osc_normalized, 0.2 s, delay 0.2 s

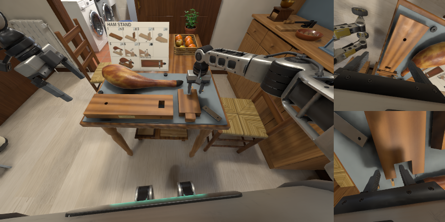R 578 -206 820, 0 0 -100, 11 99 0, 53. L 459 295 996, 0 -34 -94, 100 0 0, 110. Base. Head -5 53. Camera 114 -7 1268, 60 -5 -80, -9 -100 0

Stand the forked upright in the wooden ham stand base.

[-0.003, 0.004, -0.044, 0.000, 0.000, 0.000, 0.04, 0.000, 0.000, 0.000, 0.000, 0.000, 0.000, -1.00, 0.000, 0.000, 0.000, 0.000, 0.000]
